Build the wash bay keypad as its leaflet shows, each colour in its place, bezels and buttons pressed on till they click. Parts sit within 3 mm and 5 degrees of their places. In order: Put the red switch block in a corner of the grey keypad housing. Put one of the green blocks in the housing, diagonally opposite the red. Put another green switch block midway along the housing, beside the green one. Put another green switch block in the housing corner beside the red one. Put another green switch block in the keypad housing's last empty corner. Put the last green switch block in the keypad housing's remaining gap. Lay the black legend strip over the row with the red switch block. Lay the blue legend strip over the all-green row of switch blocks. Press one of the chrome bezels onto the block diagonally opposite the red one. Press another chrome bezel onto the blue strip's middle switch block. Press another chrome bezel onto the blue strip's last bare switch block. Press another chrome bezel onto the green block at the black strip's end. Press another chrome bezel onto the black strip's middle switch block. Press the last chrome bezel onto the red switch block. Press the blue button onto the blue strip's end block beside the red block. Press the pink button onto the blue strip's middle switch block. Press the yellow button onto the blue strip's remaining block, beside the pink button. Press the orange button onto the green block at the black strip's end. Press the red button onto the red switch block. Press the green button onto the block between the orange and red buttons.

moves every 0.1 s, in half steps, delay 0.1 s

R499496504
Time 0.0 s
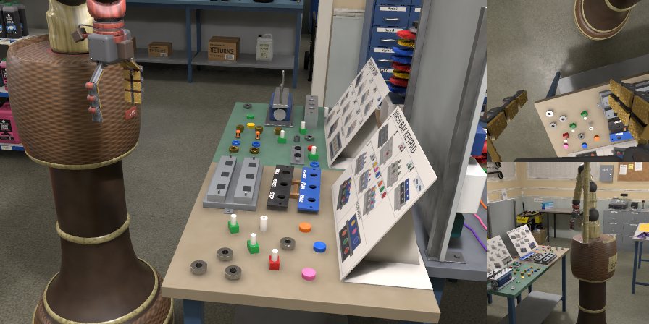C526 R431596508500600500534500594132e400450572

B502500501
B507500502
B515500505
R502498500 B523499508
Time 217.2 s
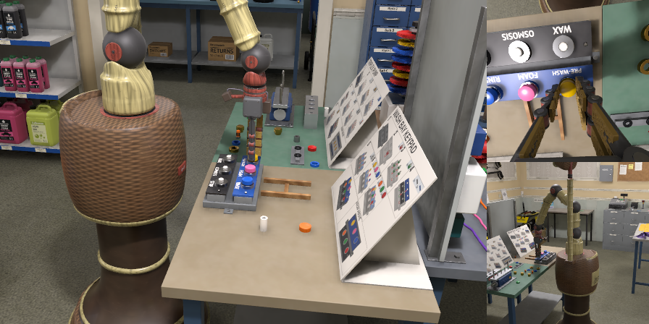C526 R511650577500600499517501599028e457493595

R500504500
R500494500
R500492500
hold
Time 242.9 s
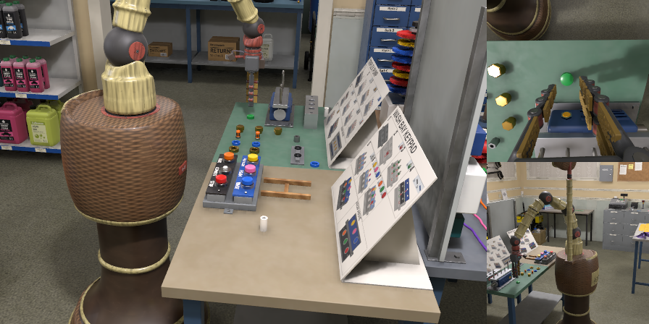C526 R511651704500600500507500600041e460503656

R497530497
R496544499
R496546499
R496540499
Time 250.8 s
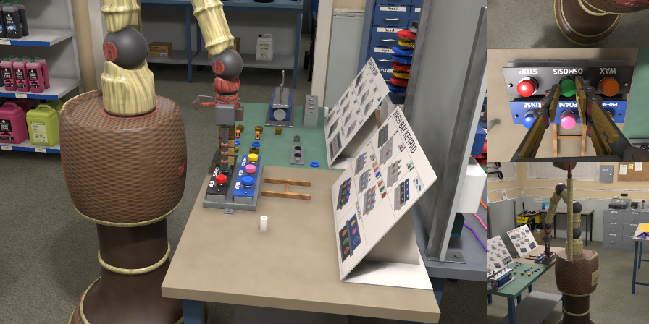C526 R491650560499600500507500600028e447491589

hold
hold
R498498501
hold
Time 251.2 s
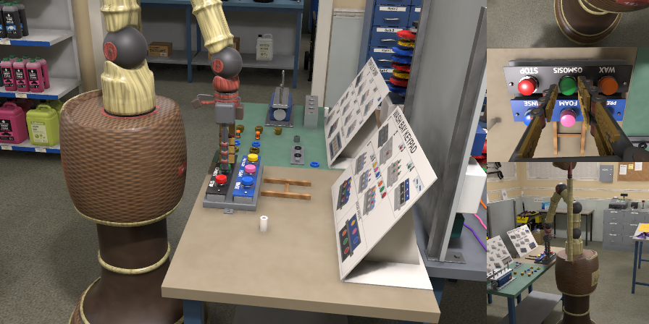C526 R491649560500600500507500600036e446490589

hold
hold
R498470501
R498440501500500500540
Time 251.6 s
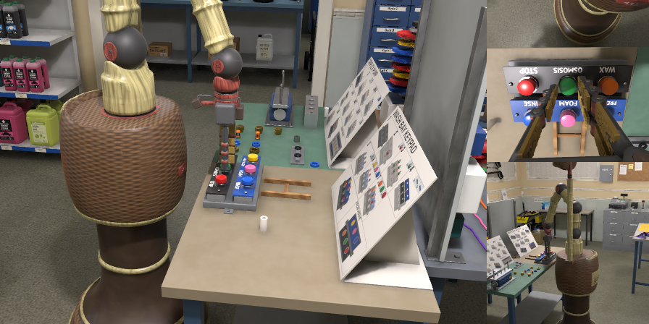C526 R491649560500600500507500600036e446490589

R498408500500500500540
R491398502500500500540
R487388501500500500540
R481390501500500502540
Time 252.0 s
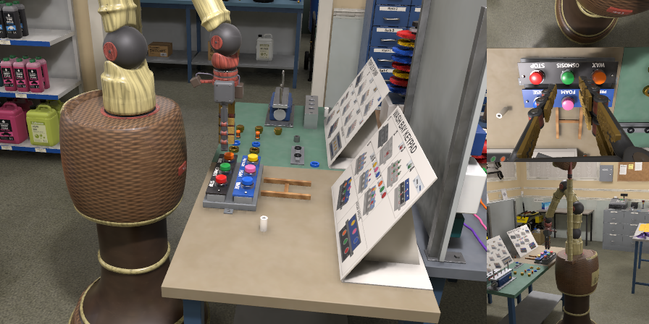C526 R490632560501600500507500600043e435484596

R477392500501500502540
R477400500501500502540
R479420501502500500540
R485442502500500500540
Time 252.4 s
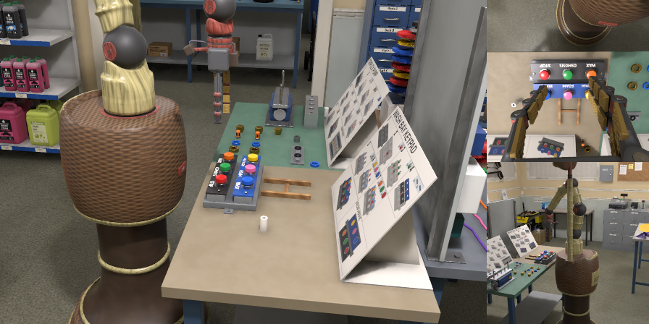C526 R487613561500600500507500600073e420478606

R489468501501500502540
R496486499500500502540
R499498498501500502532
R498500500500500500500
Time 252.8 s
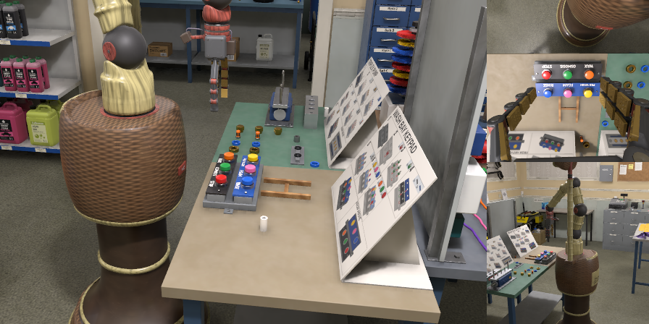C526 R485606561500600500506500600113e414477609

hold
hold
hold
hold
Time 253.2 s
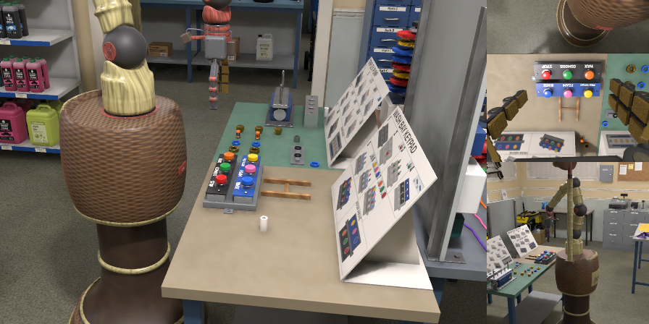C526 R485606561500600500506500600132e414477609

hold
hold
hold
hold
hold
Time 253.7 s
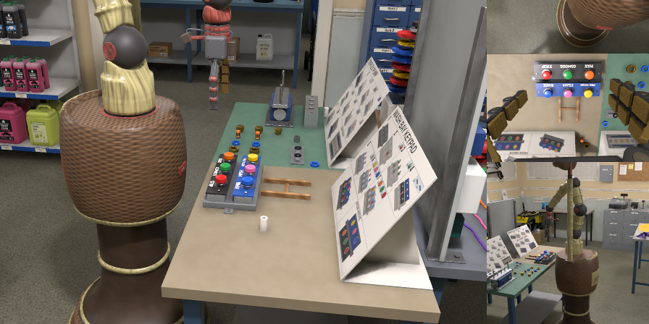C526 R485606561500600500506500600132e414477609

hold
hold
hold
hold
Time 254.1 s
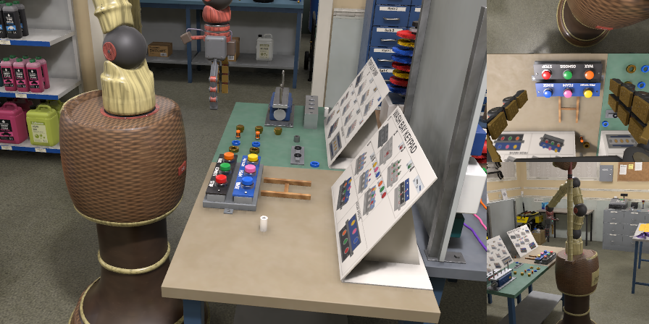C526 R485606561500600500506500600132e414477609

done
